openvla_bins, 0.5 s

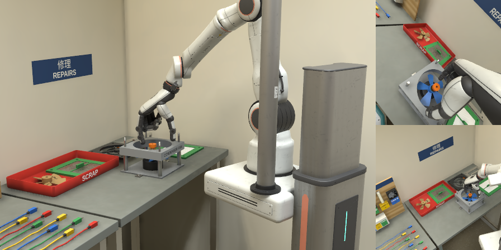R -118 51 1897, 15 97 20, -97 11 20, 67, tips 21 6 177, 21 127 178, 9 62 105, -14 57 91, -30 56 84. Base. Camera 605, 0 -97 -23

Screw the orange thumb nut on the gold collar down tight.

139 131 127 128 128 128 126 128 128 128 128 128 128 128 128 129 128 128 129 128 128 128 128 128 128
